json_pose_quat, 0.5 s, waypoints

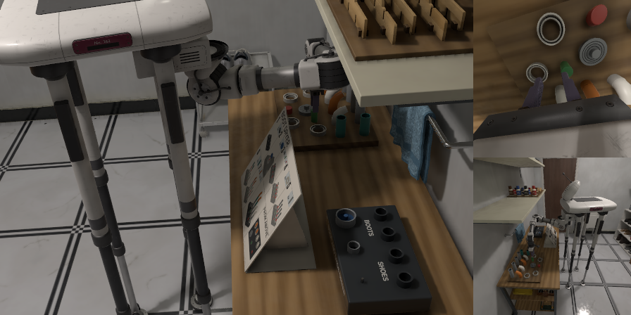R 637 181 110, -1 0 -100, 21 98 0, 37. Base. Camera 47 -1393 1091, 15 80 -58, 97 -23 -7
{"arm": {"position": [0.637, 0.181, 0.110], "rotation": [0.003, -0.106, -0.994, 0.001], "gripper": 0.037}, "base": [0.000, 0.000, 0.000]}

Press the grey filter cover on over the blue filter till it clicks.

{"arm": {"position": [0.644, 0.280, 0.091], "rotation": [-0.001, -0.102, -0.995, 0.000]}}
